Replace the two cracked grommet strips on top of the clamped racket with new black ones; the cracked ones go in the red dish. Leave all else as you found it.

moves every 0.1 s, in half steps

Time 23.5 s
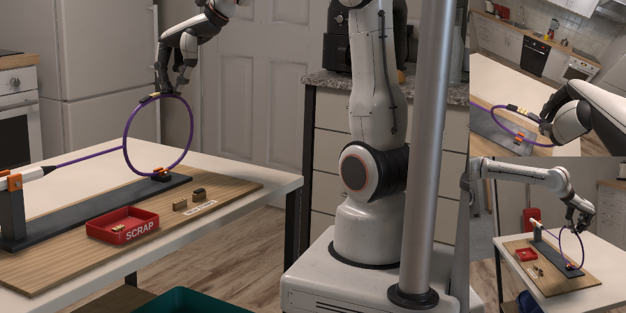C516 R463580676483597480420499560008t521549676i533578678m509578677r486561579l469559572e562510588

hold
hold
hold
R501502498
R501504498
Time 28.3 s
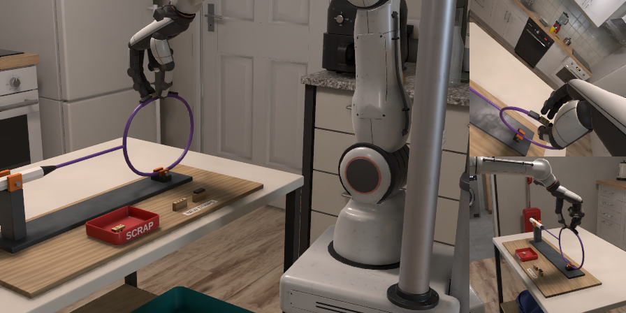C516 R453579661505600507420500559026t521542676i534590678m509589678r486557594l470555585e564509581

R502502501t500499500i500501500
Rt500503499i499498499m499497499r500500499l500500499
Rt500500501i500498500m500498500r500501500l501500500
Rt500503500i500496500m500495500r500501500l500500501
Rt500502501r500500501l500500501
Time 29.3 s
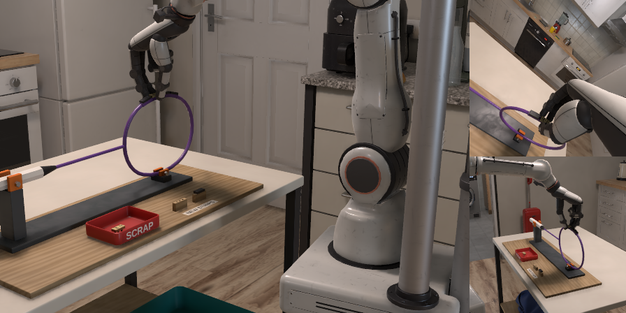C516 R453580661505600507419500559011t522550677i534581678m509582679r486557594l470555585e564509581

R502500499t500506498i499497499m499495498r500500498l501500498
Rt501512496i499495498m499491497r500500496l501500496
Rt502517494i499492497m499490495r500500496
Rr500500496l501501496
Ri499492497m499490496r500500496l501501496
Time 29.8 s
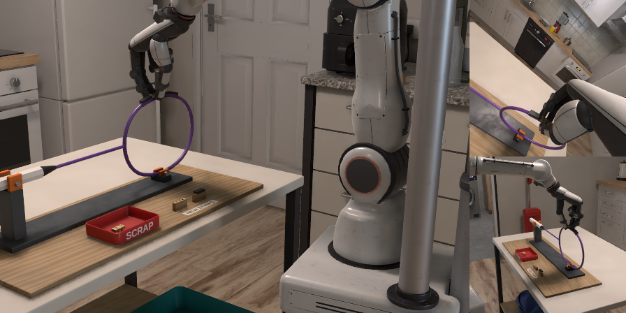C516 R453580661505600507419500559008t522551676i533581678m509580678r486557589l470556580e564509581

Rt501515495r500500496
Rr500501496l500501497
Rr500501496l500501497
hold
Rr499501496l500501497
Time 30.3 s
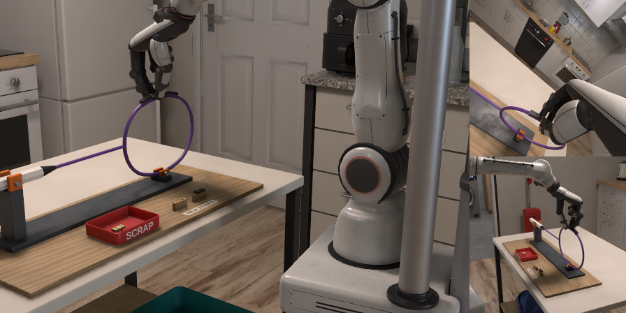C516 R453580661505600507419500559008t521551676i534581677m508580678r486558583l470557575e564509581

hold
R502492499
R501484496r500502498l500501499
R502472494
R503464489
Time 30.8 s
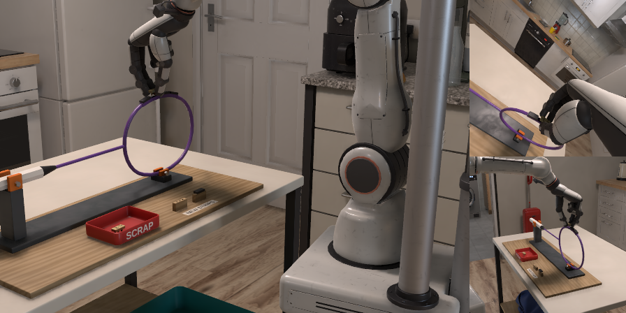C516 R453576661505600507419500559008t521551676i534580677m508580678r486560580l469559573e564509581

R513468464r499502499
R525482437
R535492412499500502500
R537500405498500501500
R530514400496500501500
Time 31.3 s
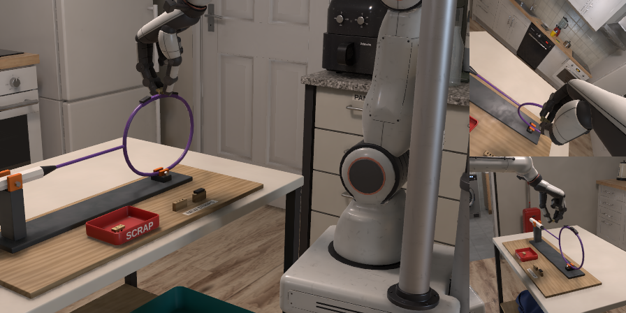C516 R460573643504600507420499559008t521551676i534580677m508580678r485561580l469559573e578510572

R517528403496500501500
R500546408496498501500
R487558412496498501500
R478568420494500500500
R472570427493500502500
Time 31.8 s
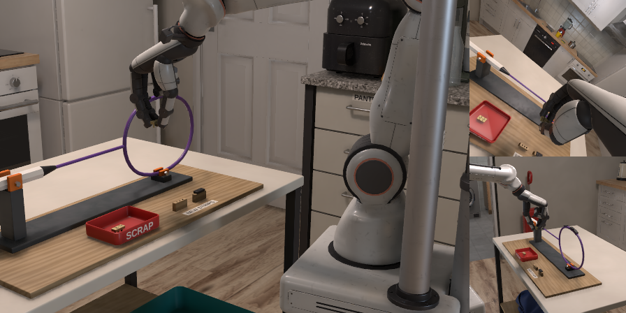C516 R459585618502600504420499559008t521551676i534580677m508580678r485561580l469559573e587511572

R469574430
R469574430495500503500
R471574431495500503500
R473576436495500503500
R478580448
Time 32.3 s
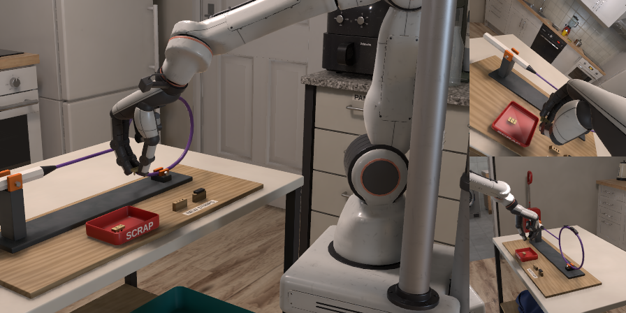C516 R450608598501600501420500560008t521551676i534580677m508580678r485561580l469559573e578510576

R485582466497500503500
R493568483
R500546494
R502522501
hold
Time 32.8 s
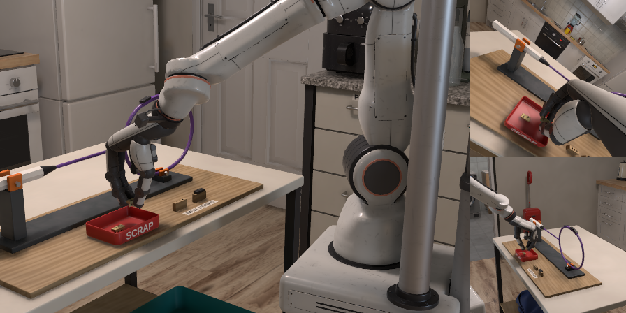C516 R449622594500600500420500560008t521551676i534580677m508580678r485561580l469559573e570509577

R501500502
hold
hold
R502506501
R500518500
R500532500
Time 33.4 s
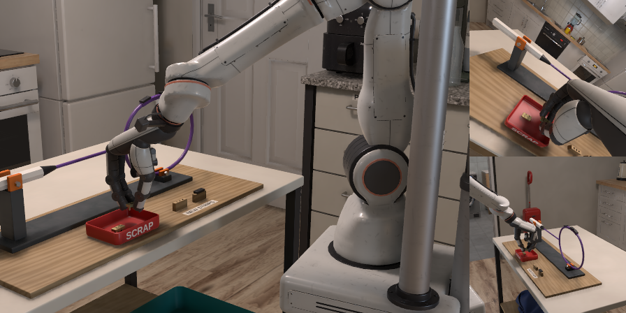C516 R449625594500600500420500560008t521551676i534580677m508580678r485561580l469559573e569509577

R502540501
R502536501
R500528500t501513496i498493498m500491496
R500514500t501505498i499497499m500496498
R502504501t500499500i500501500m500501500
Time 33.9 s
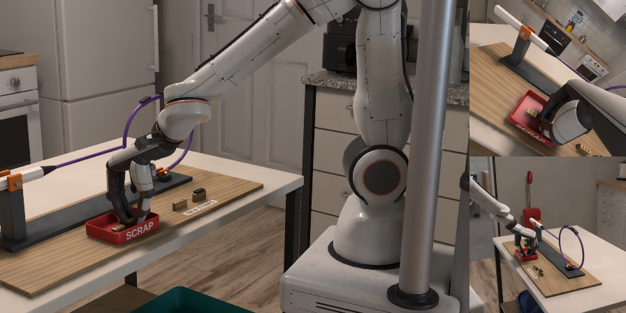C516 R449632594500600500420500560009t521550676i533580678m509580678r485561580l469559573e564509577

hold
Rt500499500i500502500m500502500
R502498501500498500500t500499500i500502500m500502500
Rt500499500
hold
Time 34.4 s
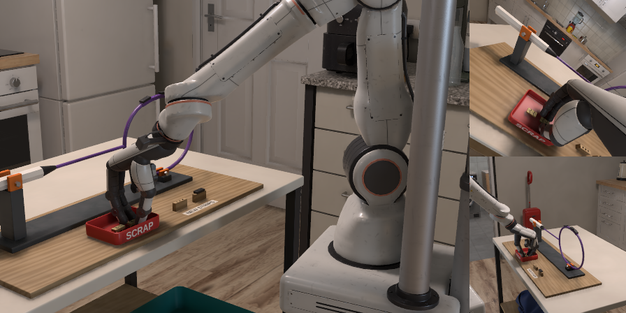C516 R449632594500600500419500559014t521548676i534583678m509583679r485561580l469559573e564509577

Ri500501500m500503499r501497504l501497504
Ri500502500r501495506l501496505
Rr501499507l500498508
Rr500499504l501499505
Rr500500503
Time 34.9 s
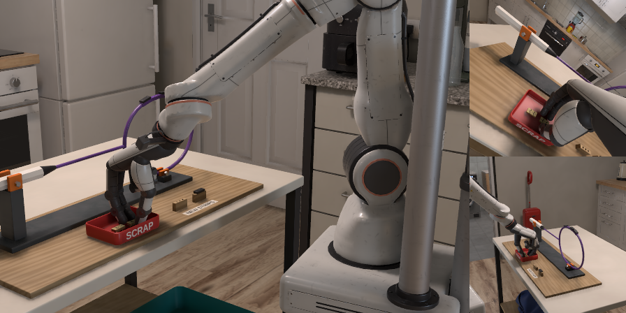C516 R449632594500600500419500559016t521548676i534585678m509586678r486558587l469555581e564509577

Rr499500503l501500502
R501490502r500500503l500500503
R501476502t500497500i500503500m500503500r500500503
R507456506t500492500i500508500m500508500r500500503l500500502
R514440517r500500503l501500501
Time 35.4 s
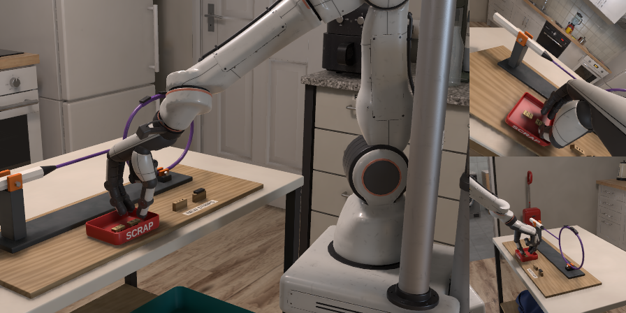C516 R449625595500600500419499559026t521543676i534591678m509591678r486557592l469555584e568509577

R530452538
R550480563
R558498578
R559502580
R562502579
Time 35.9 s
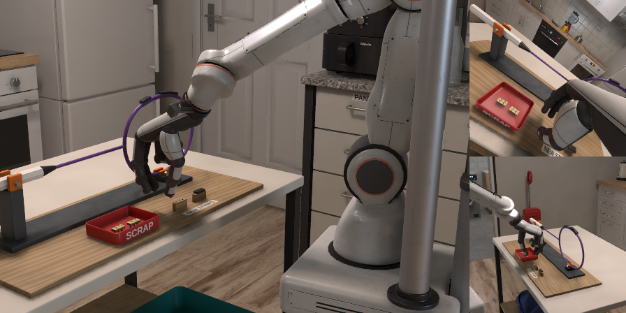C516 R463621613499600499419500559032t521540676i534593678m509593678r486557594l470555584e581510574

R562502579
R562502579
R562504579
R556510571
R546520562
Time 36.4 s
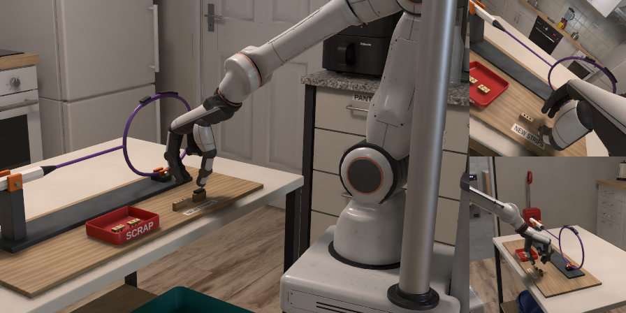C516 R477622631499600499419499559032t521540676i534593678m509593678r486557594l470555584e585511567

R533526543
R520524525
R509516511
R505506506502500499500
R502500501
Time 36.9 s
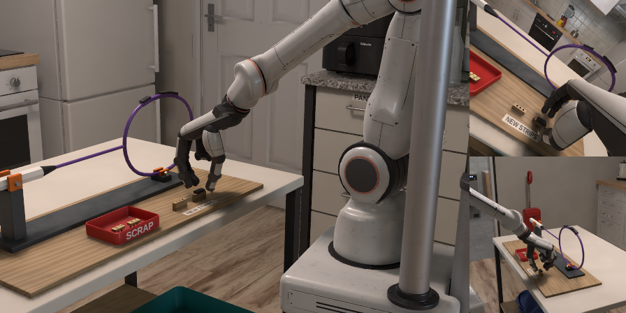C516 R482627638499600500419500559032t521540676i534593678m509593678r486557594l470555584e582510567

hold
hold
hold
hold
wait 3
R498510499
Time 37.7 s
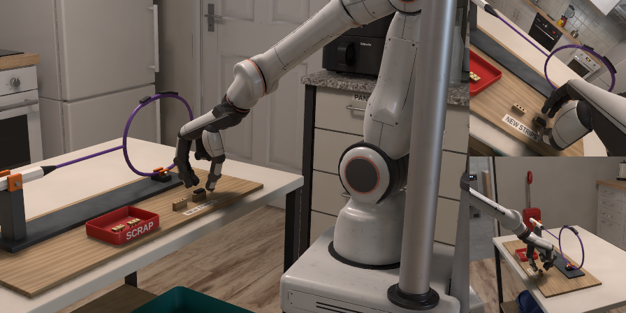C516 R482627638500600500419500559032t521540676i534593678m509593678r486557594l470555584e582510567

R495518496t500504500i500496500m500496500
R495520496
R499516498i500496500m500496500
R500510500t500499500i500501500m501500500
Rt500503499i500499499m500498499r500500499l500500499
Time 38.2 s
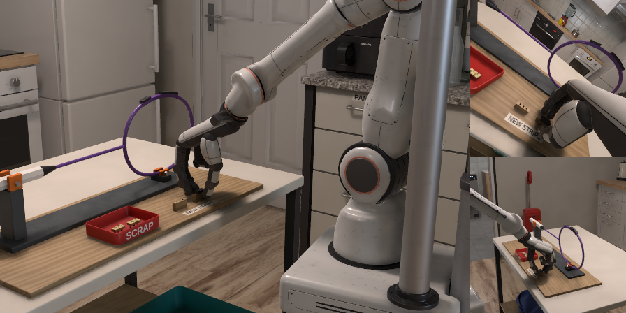C516 R481632637500600500419500559025t521543676i534590678m509590678r486557594l470555584e579510570

Rt500500501i500499500m500498500r499500500l500500501
Rt500500501i500500501m500499500l500501500
Rt500505499i499498500m500498499r500500498l500501498
Rt500504500i500497500m500497500r500500501l501500500
Rt500504500i500495500m500497501r500500501
Rm500497501
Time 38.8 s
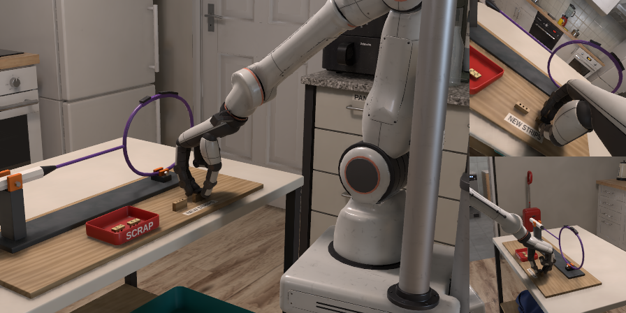C516 R481632637500600500419500559017t521548676i534586678m509585678r486557594l470556584e579510570

Rt500503500i500496500m500496500
Rt500504500i500495500m500495500
Rt500504500i500495500m500495500
Rt499500500i500499500m500499500
Rt500507498i499498499m500498499r500500498l500500499
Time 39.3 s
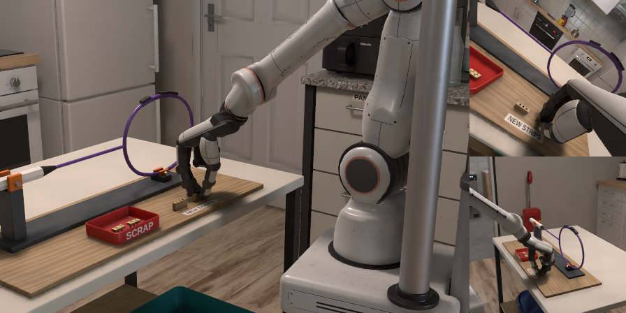C516 R481632637500600500419500559010t521549677i534581678m509581678r486557594l470555585e579510570

Rt501514496i499495498m500495497r500500496l500500496
Rt502518494i499493497m499492496r500500496l501500496
Ri499492497r500500496l501501496
Rt502517494i498491497m499491496r500500496l501501496
Rr500501496
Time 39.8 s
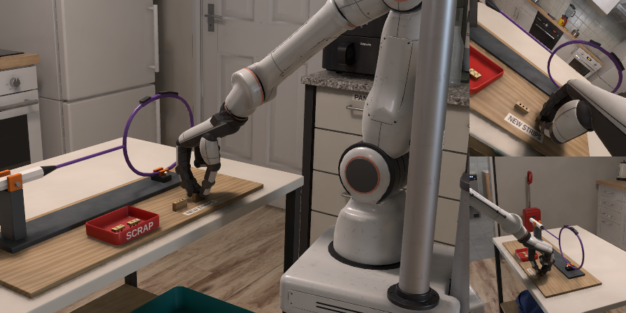C516 R481632637500600500419500559008t522552676i534581678m509581678r486557589l470556580e579510570

Rr500501496l500501497
Rr500501496l500501497
R500498500
R500490500r500501496l500501497
R502482501
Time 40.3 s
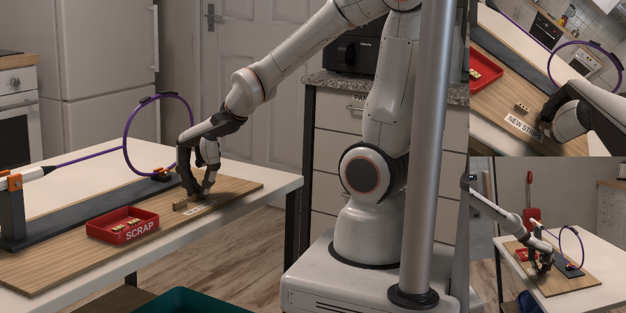C516 R481631637500600500419500559008t522552676i533581678m509581678r486558582l469558575e579510569

R502474501
R500464500r499502499l500501499
R499442502
R498422506
R497408511501500498500
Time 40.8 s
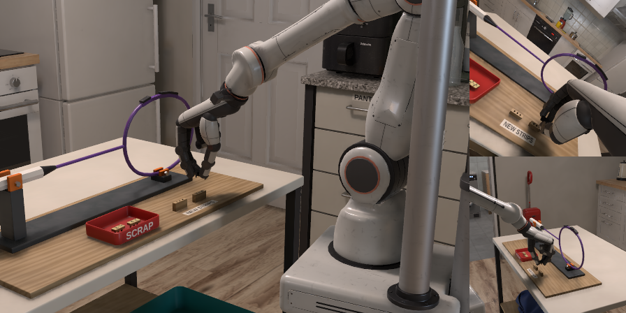C516 R481618638499600500419499559008t522552676i533581678m509581678r486560580l469559573e586511564

R492402514503500497500
R490400518
R490398518501500496500
R490398520501500496500
R485402521503500497500
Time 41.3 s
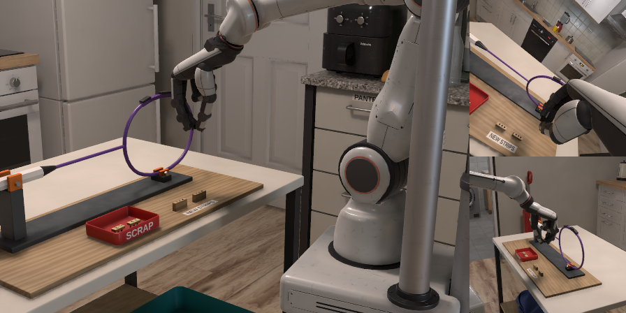C516 R478590642501600503419500559008t522552676i533581678m509581678r486560580l469559573e588512562

R476408530
R463418541503500497500t501516495r500501499
R448442553503500497500
R435466562503500497500
R433488563
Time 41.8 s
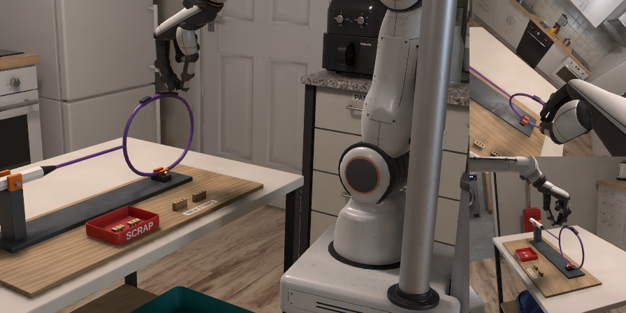C516 R467572655505600505419501559008t521552676i533581678m509581678r486561580l469559572e575509572

R438502554502500501500
R454506541504500501500
R469506526
R486502512
hold
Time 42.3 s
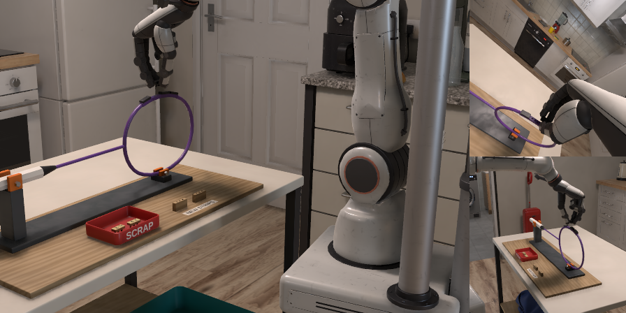C516 R455573664506600506419501559008t521552676i533581678m509581678r486561580l469559572e564510582

hold
hold
hold
hold
hold
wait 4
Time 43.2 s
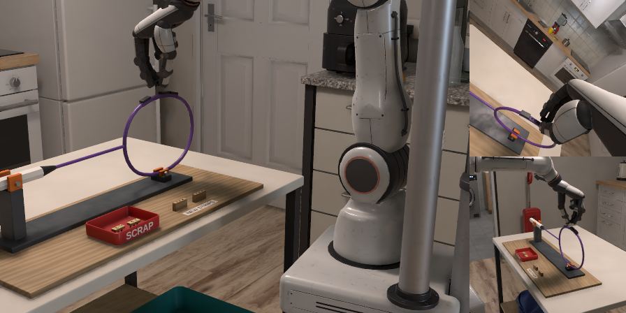C516 R456573664505600507419500559008t521552676i533581678m509581678r486561580l469559572e564509581

R498504493502500501500
R494510486501500502500
R494514479503498503500
R494514479503498503500
R496514486
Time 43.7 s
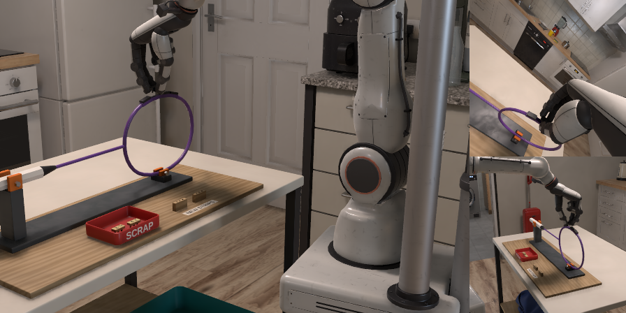C516 R454576661503600509419497558008t521552676i533581678m509581678r486561580l469559572e566509580

R497512495499500502500
R499508502
R501504504
R501504502
R501504502
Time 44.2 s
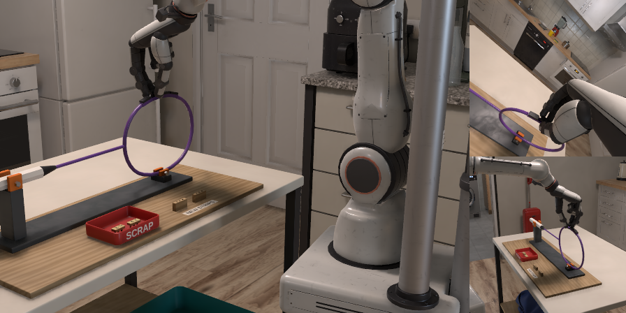C516 R453578661502600509419497558008t521552676i533581678m509581678r486561580l469559572e566509580

R502504501
R502506501
R502504499
hold
hold
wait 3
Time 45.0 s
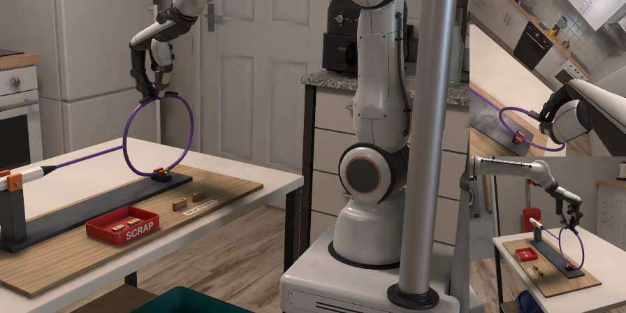C516 R453579661502600509419497558008t521552676i533581678m509581678r486561580l469559572e566509580

R502498499
hold
hold
hold
R502500499
R502504499
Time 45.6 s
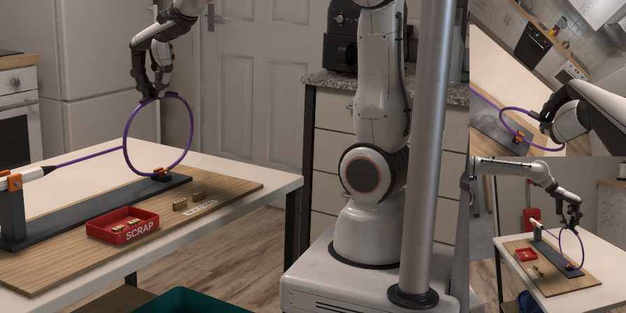C516 R453579661502600509419497558008t521552676i533581678m509581678r486561580l469559572e566509580

R502506499
R502506499
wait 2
Rt502512496i499494498m500493497
Rt501504499i500498499m500498499
Rt500499500i500501500m500501500
Rt500499500i500501500m500501500
